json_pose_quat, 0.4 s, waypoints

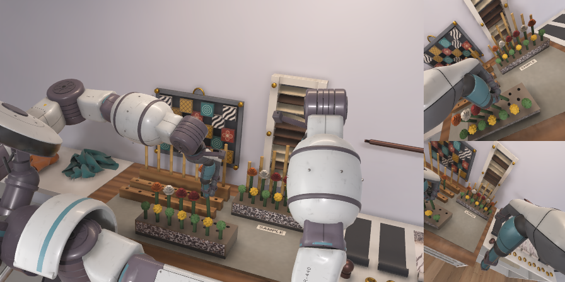R 487 -628 371, 0 0 -100, 100 0 0, 119, tips 21 -14 152, 30 130 154, 6 130 155. L 593 -317 202, -1 0 -100, -100 1 1, 0, tips 22 -47 153, 33 -61 154, 9 -69 154. Base. Camera -539 -725 860, 87 31 -38, 36 -93 5
{"right": {"position": [0.487, -0.628, 0.371], "rotation": [0.000, 0.707, 0.707, 0.000], "gripper": 0.119, "thumb": [0.021, -0.014, 0.152], "index": [0.030, 0.130, 0.154], "middle": [0.006, 0.130, 0.155]}, "left": {"position": [0.593, -0.317, 0.202], "rotation": [0.003, 0.704, -0.710, -0.004], "gripper": 0.000, "thumb": [0.022, -0.047, 0.153], "index": [0.033, -0.061, 0.154], "middle": [0.009, -0.069, 0.154]}, "base": [0.000, 0.000, 0.000]}

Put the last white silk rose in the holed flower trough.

{"right": {"position": [0.488, -0.627, 0.370]}, "left": {"position": [0.589, -0.316, 0.201], "rotation": [0.006, 0.704, -0.710, -0.005], "thumb": [0.022, -0.053, 0.151], "index": [0.032, -0.059, 0.153], "middle": [0.008, -0.066, 0.153]}}
